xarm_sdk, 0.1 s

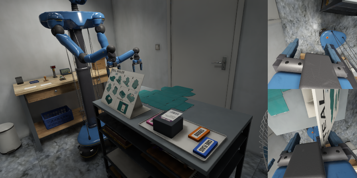R 570 65 197, 0 0 -100, 0 -100 0, 94. L 329 498 128, 0 0 -100, 0 -100 0, 94. Base. Camera 1739 -528 500, -78 53 -33, 58 81 -9
right.set_servo_cartesian([570.5, 65.2, 197.3, 179.9, 0.0, -0.1])
right.set_gripper_position(850)
left.set_servo_cartesian([328.6, 498.2, 127.6, -180.0, 0.0, 0.0])
left.set_gripper_position(850)
base.move(0.0, 0.0, 0.0)

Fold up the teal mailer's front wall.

right.set_servo_cartesian([570.0, 65.8, 196.7, 180.0, 0.0, 0.0])
left.set_servo_cartesian([328.3, 498.6, 127.5, -180.0, 0.0, 0.0])
base.move(0.4, 4.4, 0.0)
